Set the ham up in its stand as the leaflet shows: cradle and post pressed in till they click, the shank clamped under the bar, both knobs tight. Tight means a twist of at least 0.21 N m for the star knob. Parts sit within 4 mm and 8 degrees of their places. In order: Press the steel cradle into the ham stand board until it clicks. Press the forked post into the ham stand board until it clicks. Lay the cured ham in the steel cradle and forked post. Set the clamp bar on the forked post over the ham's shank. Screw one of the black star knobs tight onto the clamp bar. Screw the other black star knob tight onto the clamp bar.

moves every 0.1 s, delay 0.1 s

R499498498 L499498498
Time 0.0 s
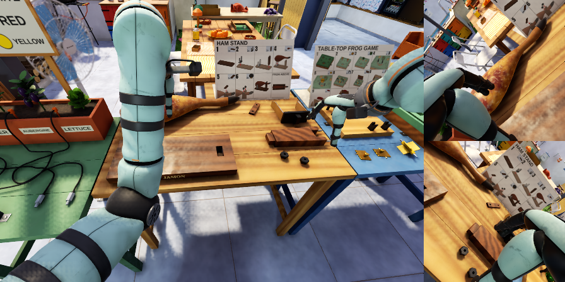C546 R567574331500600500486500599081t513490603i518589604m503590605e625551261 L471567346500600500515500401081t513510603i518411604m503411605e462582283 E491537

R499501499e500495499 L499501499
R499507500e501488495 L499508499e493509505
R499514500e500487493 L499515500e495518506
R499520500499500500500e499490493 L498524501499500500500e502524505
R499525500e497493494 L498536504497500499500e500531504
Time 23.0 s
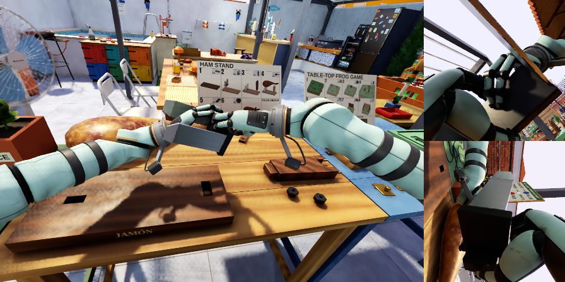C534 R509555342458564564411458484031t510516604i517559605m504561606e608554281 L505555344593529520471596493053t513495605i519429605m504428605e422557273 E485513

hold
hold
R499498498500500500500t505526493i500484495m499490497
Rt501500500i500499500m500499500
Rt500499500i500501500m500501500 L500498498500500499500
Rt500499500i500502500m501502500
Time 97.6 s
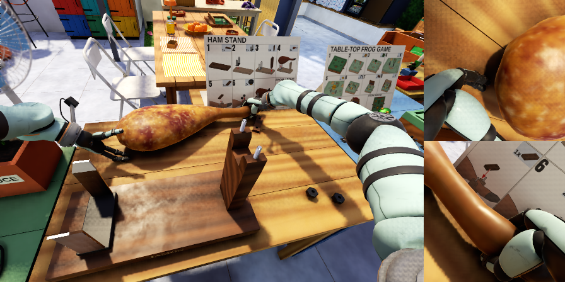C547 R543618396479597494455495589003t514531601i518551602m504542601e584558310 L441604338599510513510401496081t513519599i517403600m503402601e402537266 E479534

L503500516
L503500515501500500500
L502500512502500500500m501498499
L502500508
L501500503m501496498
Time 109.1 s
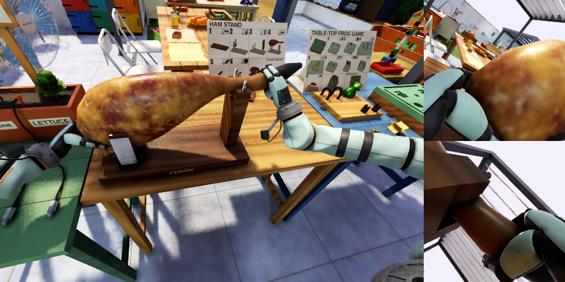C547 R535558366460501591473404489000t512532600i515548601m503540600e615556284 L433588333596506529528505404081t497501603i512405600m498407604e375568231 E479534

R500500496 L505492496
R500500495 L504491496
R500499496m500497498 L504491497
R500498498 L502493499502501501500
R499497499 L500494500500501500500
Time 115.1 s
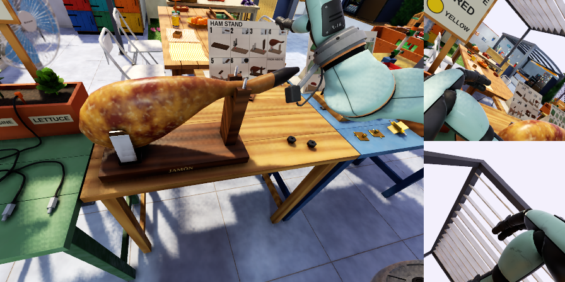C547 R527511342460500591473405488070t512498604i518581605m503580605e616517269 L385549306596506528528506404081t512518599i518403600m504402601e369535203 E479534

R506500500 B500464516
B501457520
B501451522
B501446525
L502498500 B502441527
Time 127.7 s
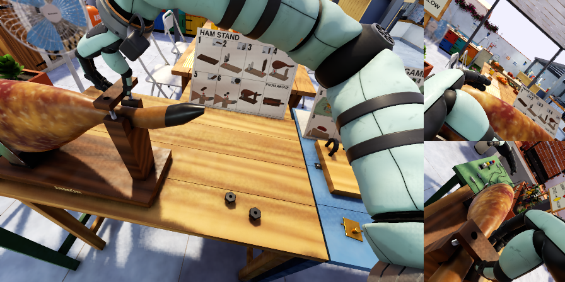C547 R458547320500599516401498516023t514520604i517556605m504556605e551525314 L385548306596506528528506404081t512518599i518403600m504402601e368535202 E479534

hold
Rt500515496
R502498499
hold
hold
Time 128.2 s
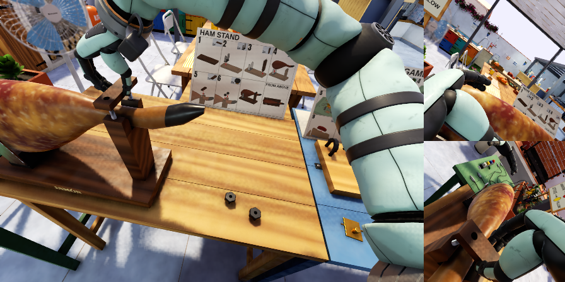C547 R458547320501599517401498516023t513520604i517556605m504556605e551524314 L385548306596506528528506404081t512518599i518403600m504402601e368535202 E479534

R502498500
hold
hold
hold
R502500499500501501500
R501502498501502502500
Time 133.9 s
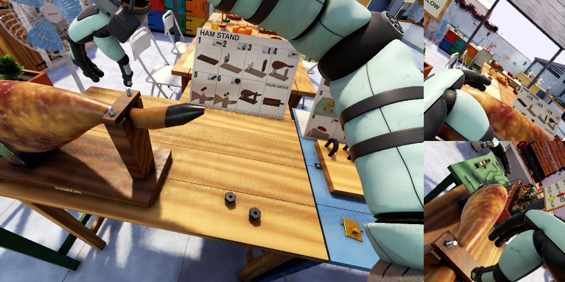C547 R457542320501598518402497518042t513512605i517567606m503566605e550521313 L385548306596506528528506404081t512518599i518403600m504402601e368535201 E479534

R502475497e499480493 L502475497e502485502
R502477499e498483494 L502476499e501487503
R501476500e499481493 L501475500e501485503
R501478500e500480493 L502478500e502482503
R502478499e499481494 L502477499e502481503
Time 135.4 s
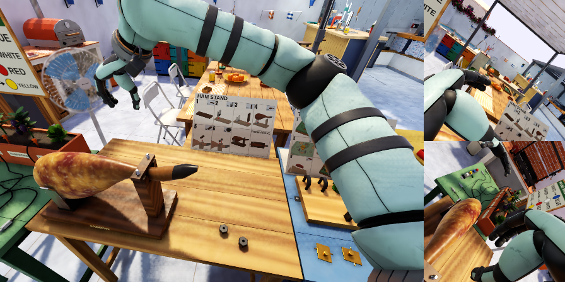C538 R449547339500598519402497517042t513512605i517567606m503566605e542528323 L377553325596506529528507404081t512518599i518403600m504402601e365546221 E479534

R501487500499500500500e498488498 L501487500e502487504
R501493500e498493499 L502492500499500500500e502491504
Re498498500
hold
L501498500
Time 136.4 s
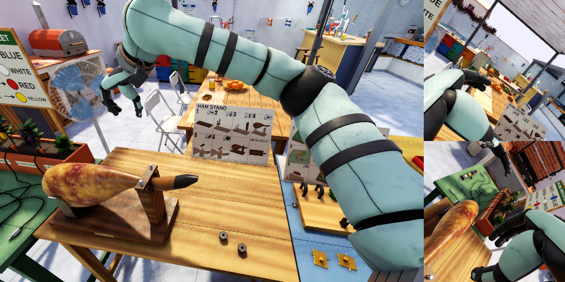C537 R449551342500598518402497517042t513512605i517567606m503566605e541531325 L376557329596506529528506404081t512518599i518403600m504402601e365549225 E479534

R540520490498500500500
R550524488498500500500
R555524487497501500500 L503497499
R558518485
R560509484497500499500
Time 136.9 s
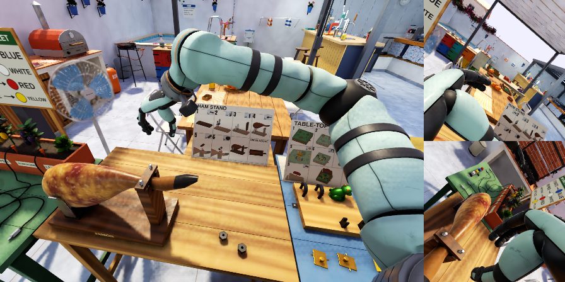C537 R470563337500599516402497518042t513512605i517567606m503566605e565538325 L376557329596506529528506404081t512518599i518403600m504402601e365549225 E479534

R559505484496500499500
R556506485
R548515487497500499500
R533531491496500499500
R519545496496501499500
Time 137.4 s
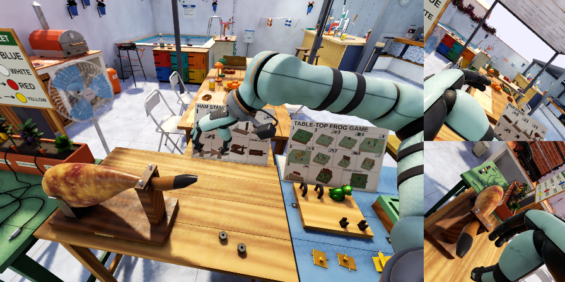C537 R500569329499599512402497519042t513512605i517567606m503566605e594540311 L376557329596506529528506404081t512518599i518403600m504402601e364549225 E479534

R510555498497501499500
R506560498498500499500
R505561498498500500500
R506560498498501500500
R506560497498501500500
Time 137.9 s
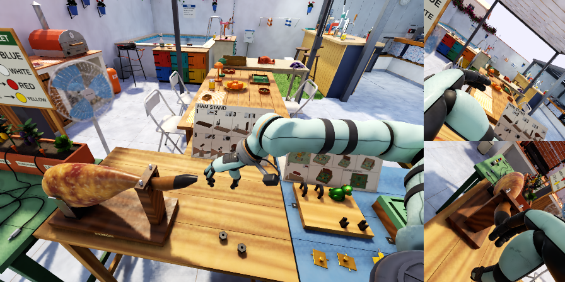C537 R506600327500600506402499520042t513512605i517567606m503566605e601552308 L376557329596506529528506404081t512518599i518403600m504402601e365549225 E479534

R505561498498500500500
R505561498498500500500
R505560498499501500500
R505558499499501500500
R505550499499501500500
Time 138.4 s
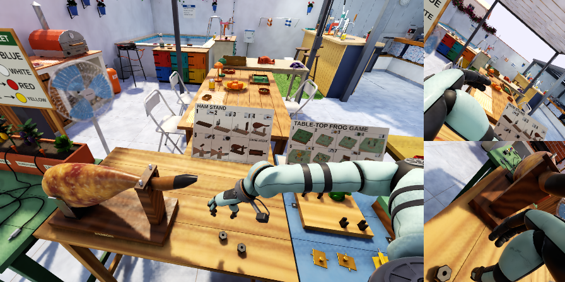C537 R508635326500600502402500521042t513512605i517567606m503566605e600572306 L376557329596507529528506404081t512518599i518403600m504402601e364549225 E479534

R503536499499500500500
R502521499
R501508499
hold
R501498500
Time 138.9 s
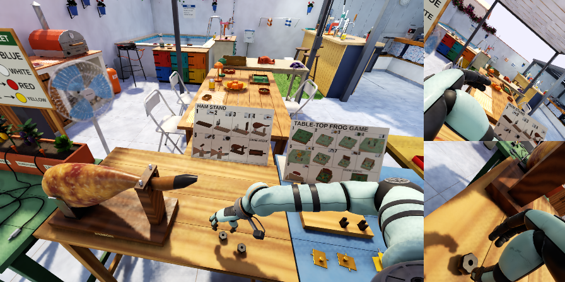C537 R510653326500600500402500521042t513512605i517567606m503566605e598582304 L376557329596506529528506404081t512518599i518403600m504402601e364549225 E479534

hold
R501501500
R501507499
R501514499
R500519499
R501520499
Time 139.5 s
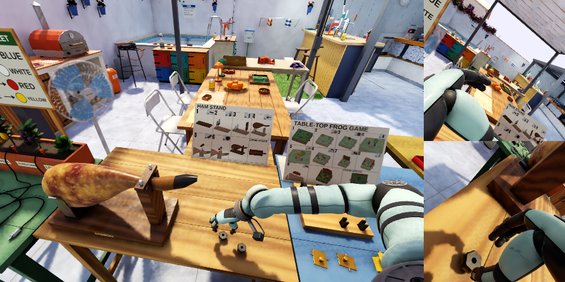C537 R510656326500600500402500521042t513512605i517567606m503566605e598584304 L376557329596506529528506404081t512518599i518403600m504402601e364549225 E479534

R501517499
R501513499
R500509499
R500505499
hold
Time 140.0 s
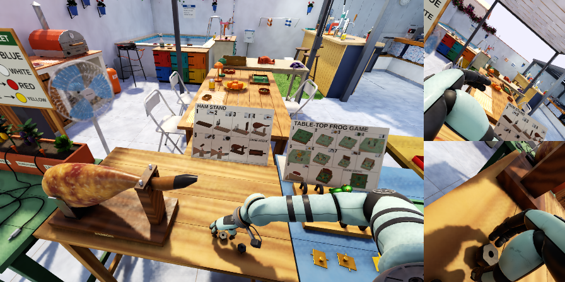C537 R510666326500600500402500521042t513512605i517567606m503566605e595590303 L376557329596506529528506404081t512518599i518403600m504402601e364549225 E479534

hold
hold
Rt500506500i500495500m500495500
hold
Rt500506500i500494500
Rt500505500i500494500m500496501
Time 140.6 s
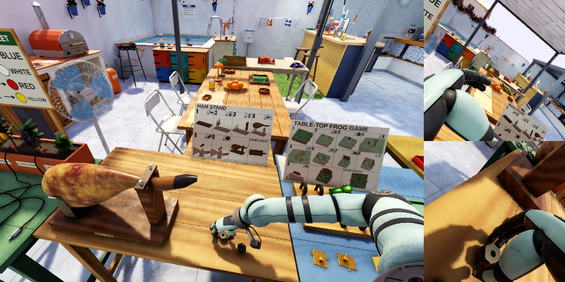C537 R510666326500600500402500521034t513516605i517563606m503562605e595590303 L376557329596506529528506404081t512518599i518403600m504402601e364549225 E479534

Rt500504500i500494500m500496501
Rt499504500i500493500m500495500
Rt499502500m500494500
Ri500497499m500498499
Rt501508498i500496498m500498499
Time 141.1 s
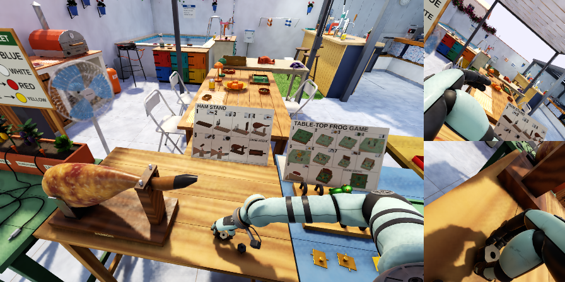C537 R510666326500600500402500521025t512518605i517556606m503557606e595590303 L376557329596506529528506404081t512518599i518403600m504402601e364549225 E479534

Rt502513497i500493498m500498499
Rt502515497i500492498m500496499
Rt501513497
Rt501513497i499491498m500494498
Rt501510497i499492498m500495498
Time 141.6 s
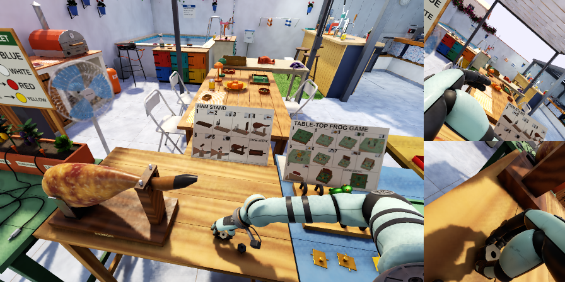C537 R510666326500600500402500521023t513521605i518556606m503558606e595590303 L376557329596506529528506404081t512518599i518403600m504402601e364549225 E479534

Rt500509498i499493498
R501496499m501496499
R501491499i500494498
R501482500
R500471500
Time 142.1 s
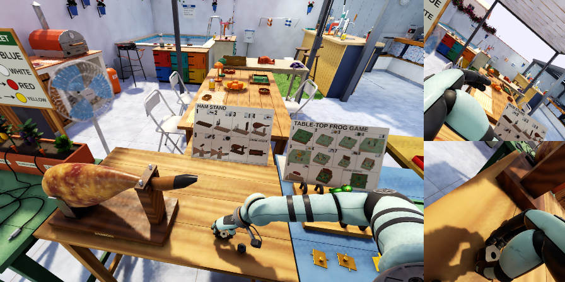C537 R510664326500600500402500521024t513520605i518555605m503557606e596589303 L376557329596506529528506404081t512518599i518403600m504402601e364549225 E479534

R499461500500498501500
R498453500500495500500t501511498
R497447500500493500500t501513497i499493498
R496443501499491500500t502514497i499492498m500495498
R496440501499490500500
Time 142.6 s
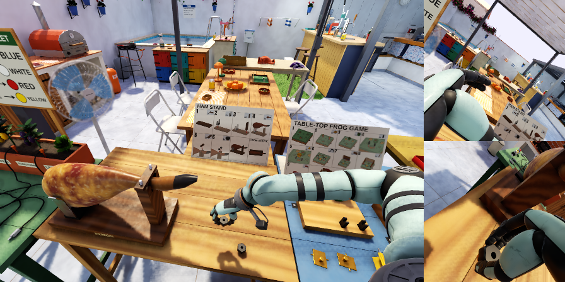C537 R509640327500600501401500513023t513520605i518555605m504557606e599575307 L376557329596506529528506404081t512518599i518403600m504402601e364549225 E479534

R496439501500490500500
R496440501499490500500
R495440501499490500500
R495440502499490500500
R496439502499490500500
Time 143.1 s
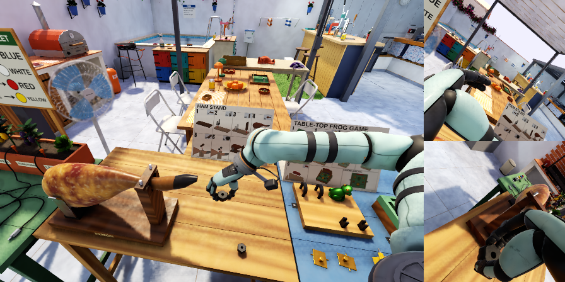C537 R506607328500600500400500495023t514521605i518555605m503557605e599557310 L376557329596506529528506404081t512518599i518403600m504402601e364549225 E479534

R493442502500491500500
R488449504500491500500
R478460509499490500500
R464476514499490501500t499511497i500493498m501496499
R453490518500491501500t499512497i500492498
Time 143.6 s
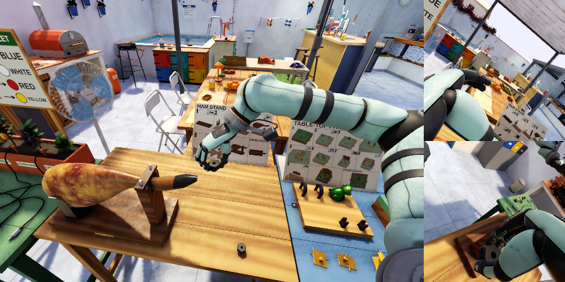C537 R497581332500600500403500476023t514521605i518555605m503557605e590547316 L376557329596507529528506404081t512518599i518403600m504402601e364549226 E479534

R448497520501491500500t500513497m500495499
R446501520501491500500m500495498
R447507519501491501500
R448511519501491501500
R450515519501491501500
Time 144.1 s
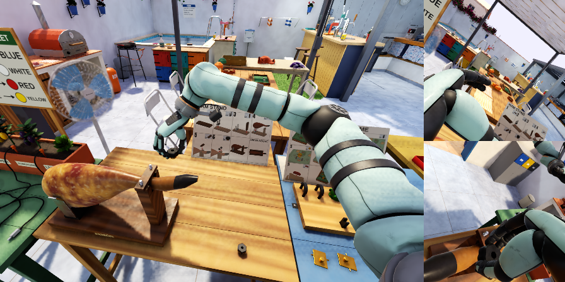C537 R469582343501600499409500459023t513521605i518555605m503557605e559551327 L376557329596506529528506404081t512518599i518403600m504402601e365549225 E479534

R457519516502492501500
R468521512502495501500
R481519507502497500500
R494515503
R501509501
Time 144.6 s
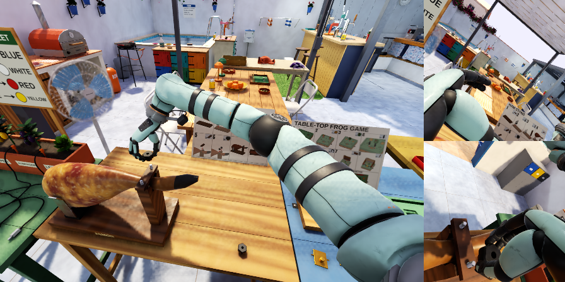C537 R451592350501600499414501448023t513521605i518555605m503557605e531556326 L376557329596506529528506404081t512518599i518403600m504402601e365549225 E479534

hold
hold
R501499499
hold
hold
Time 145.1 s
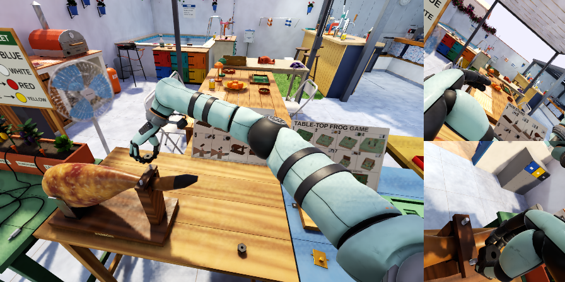C537 R450594350501600500414501449023t513521605i518555605m503557605e530557326 L376557329596506529528506404081t512518599i518403600m504402601e365549225 E479534

R503502499500500501500
R504505498
R503505498
R502504499
R501503499
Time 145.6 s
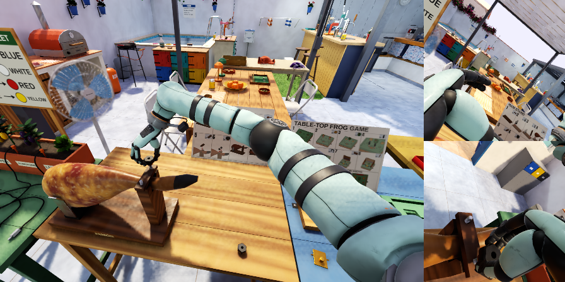C537 R451596350500600500414500449023t513521605i518555605m503557605e531559326 L376557329596506529528506404081t512518599i518403600m504402601e365549225 E479534

R501503499
R502503499
R502503499
R502503499
R502502499t502513497i499492498
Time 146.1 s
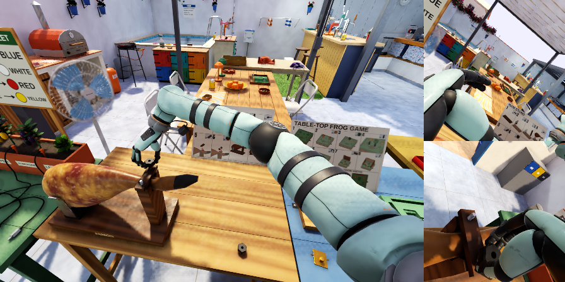C537 R451599350500600500414500449023t513521605i518555605m503557605e531560326 L376557329596506529528506404081t512518599i518403600m504402601e365549225 E479534

hold
Rt502511497i499493498
Rt501509498i499494499m501496499
hold
R502500499500502500500e499496501
R501500499500512500500m500496499e509497503
R501499499500522500500t502511498i499493498
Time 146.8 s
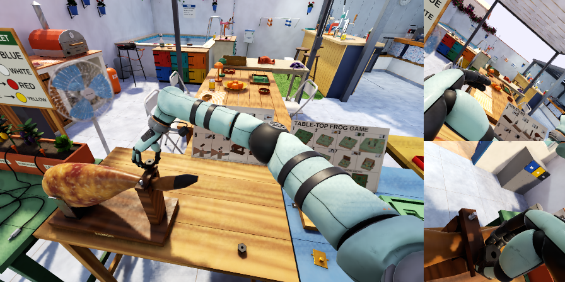C537 R451600350500600500414500450023t513520605i518555606m504558605e531560326 L376557329596506529528506404081t512518599i518403600m504402601e365549225 E479534

R501500499500528500500t502512497i499492498m500495499
R501500499500531500500t502514496i499492497
R501499499500532501500
R500499499500530501500m500495498
R501499499500519501500t502513497
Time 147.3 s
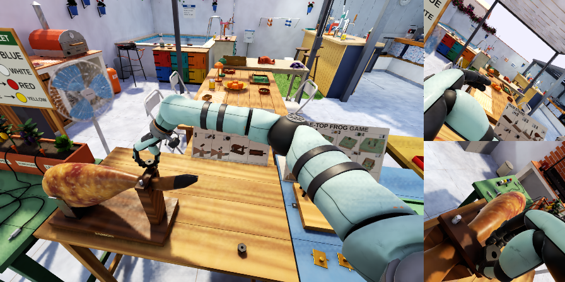C537 R450600350500600500400500499023t513521604i517555605m504558606e542556328 L376557329596506529528506404081t512518599i518403600m504402601e365549225 E479534

hold
Rt502511498i500493499
Rt501509498m501496499
R501500500t501507499i500495499m501497499
R501501506t500502499i500498499m500499499
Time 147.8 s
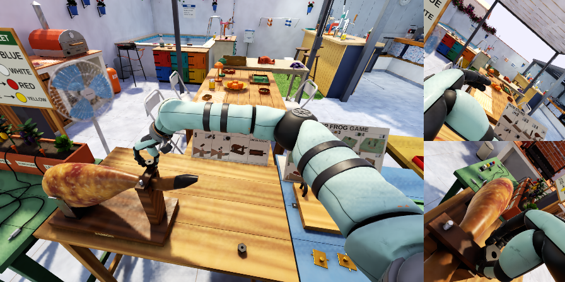C537 R450600350500600500401500516023t513521604i518555606m503558605e544554328 L376557329596506529528506404081t512518599i518403600m504402601e365549225 E479534

R501502513t500500499i499501500m499501500
R498503518t499500500i499501500
R495501514500501500500t497501500i499501500m500503501
R493499486m500502500e495494500
R495498461e504489501
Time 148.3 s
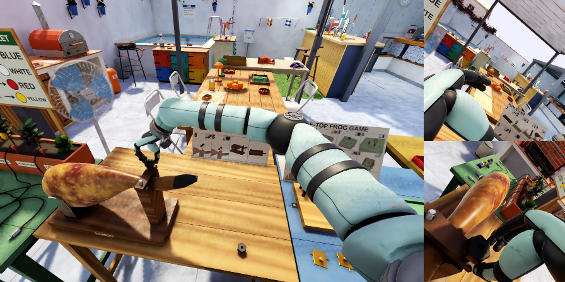C537 R448601355500600499401500517029t512517605i517557606m503559605e540556328 L376557329596506529528506404081t512518599i518403600m504402601e365549225 E479534

R506497464t506504500
R516496484t508509499
R517498517t502504499i501502499
R511500540t500501500
R499501535m500495499
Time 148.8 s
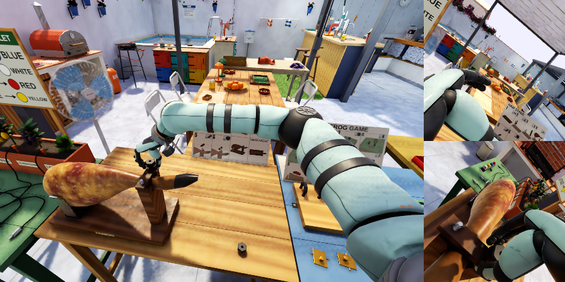C537 R452600351499600500401499516031t514520604i518561606m503565606e546553330 L376556329596506529528506404081t512518599i518403600m504402601e365549226 E479534

R489501514m500496499
R487498481t499500500m500499500
R492497457
R505496463
R515497485t507508500
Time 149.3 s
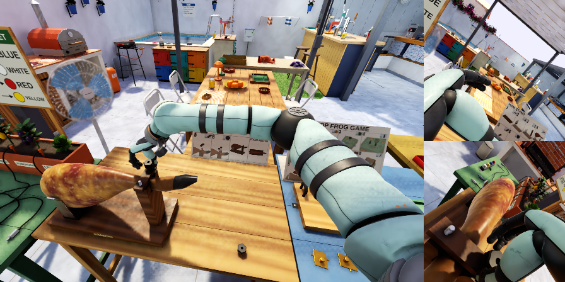C537 R447601345500600500401500516032t510515604i518560605m503560605e542553327 L376556328596507529528506404081t512518599i518403600m504402601e364548224 E479534

R516499518t502503500
R510500541t500501500
R499501536
R489500513i499495500m500496499 L503499502500500500500
R487498480e488492499
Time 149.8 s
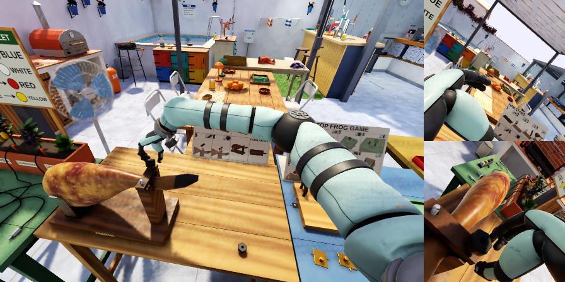C537 R451601356500600499401500516028t513519604i518561605m503560605e544555328 L376557329596506529528506404081t512518599i518403600m504402601e365548225 E479534

R492497457i500499500m500499500
R505496463t505502500m500501500
R515497485t508508500m500501500
R516499519t502503500
R511500542t500501500
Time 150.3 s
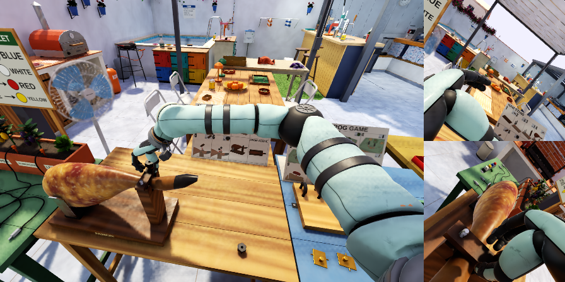C537 R451600346500600500401500517028t513519604i518559605m503561605e546551329 L376557329596506529528506404081t512518599i518403600m504402601e365549226 E479534

R499501536m499495499
R489501513
R487498480m500499500 L503497499
R492497457
R504497463
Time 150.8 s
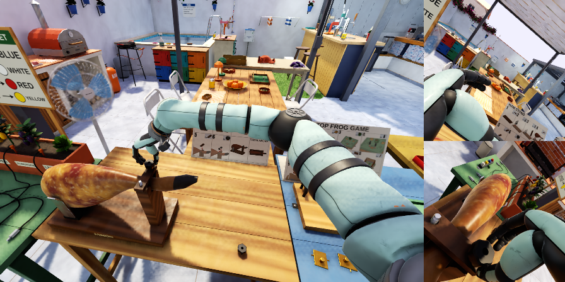C537 R448601350500600500401500517033t506514604i518559605m503560605e541553327 L376557328596506529528506404081t512518599i518403600m504402601e365549224 E479534

R515497485t507507500
R517499518t502502500
R511499541
R499501536
R488501514m500496499
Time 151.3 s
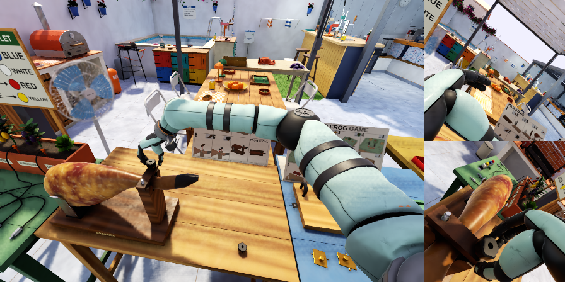C537 R453600355500600500401500516031t513519605i519563605m503561606e546554329 L376557329596506529528506404081t512518599i518403600m504402601e365549226 E479534

R486498480e487493499
R492497457e501487500
R505496463
R515497485t507508499
R516499518t502503499
